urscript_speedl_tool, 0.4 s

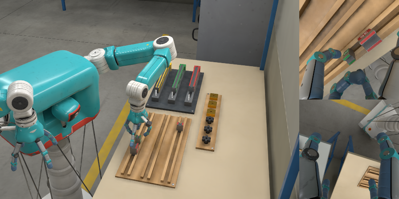R -354 727 769, 0 100 0, 64 1 77, 126, tips 0 -73 123, 72 0 123, 0 72 123, -72 0 123. L -52 934 1119, 0 100 0, -23 0 -97, 72, tips 0 102 102, 29 0 123, 0 17 79, -30 0 123. Base. Camera 1871, 0 56 83, 100 0 0

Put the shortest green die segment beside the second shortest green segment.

speedl(in_tool([0.000, 0.000, 0.000, 0.00, 0.00, 0.00]), a=5) # right
rq_move(0) # right
set_thumb([0.000, 0.000, 0.000]) # right
set_index([0.000, 0.000, 0.000]) # right
set_middle([0.000, 0.000, 0.000]) # right
set_ring([0.000, 0.000, 0.000]) # right
speedl(in_tool([-0.003, -0.002, 0.030, -0.02, -0.01, 0.02]), a=5) # left
rq_move(110) # left
set_thumb([0.000, 0.000, 0.000]) # left
set_index([0.000, 0.000, 0.000]) # left
set_middle([0.000, 0.000, 0.000]) # left
set_ring([0.000, 0.000, 0.000]) # left
set_base([0.000, 0.000, 0.000])
